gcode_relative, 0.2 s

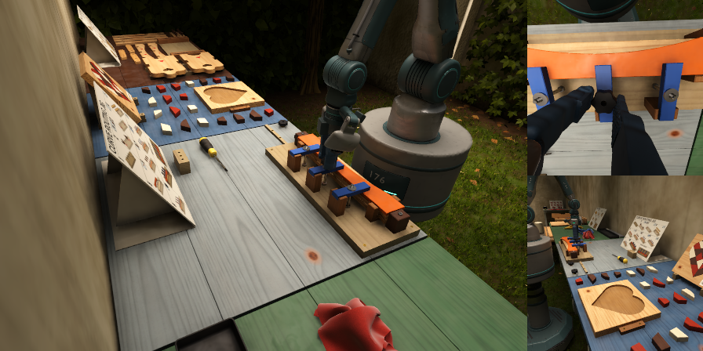R 357 -97 107, 0 0 -100, 66 76 0, 35. Base. Camera 1054 260 597, -62 -53 -58, -66 75 3

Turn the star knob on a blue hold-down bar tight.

G91 G1 X0.0 Y0.0 Z0.0 A0.0 B0.0 C0.0 S0.3
